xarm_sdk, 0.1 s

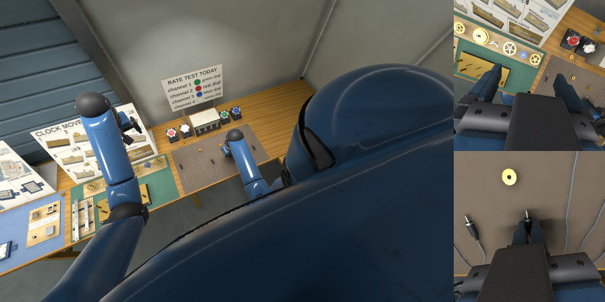R 440 -324 14, 17 -2 -98, -12 -99 0, 11. L 624 47 303, 28 0 -96, 0 -100 0, 94. Camera 83 -39 862, 40 -29 -87, -60 -80 0
right.set_servo_cartesian([440.0, -324.4, 14.2, -180.0, -10.0, -7.0])
right.set_gripper_position(95)
left.set_servo_cartesian([623.5, 47.3, 302.8, -180.0, -16.0, -0.1])
left.set_gripper_position(850)

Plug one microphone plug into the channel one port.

right.set_servo_cartesian([440.8, -323.6, 18.9, -179.9, -10.0, -7.1])
right.set_gripper_position(3)
left.set_servo_cartesian([623.9, 47.1, 302.7, -180.0, -16.0, -0.1])
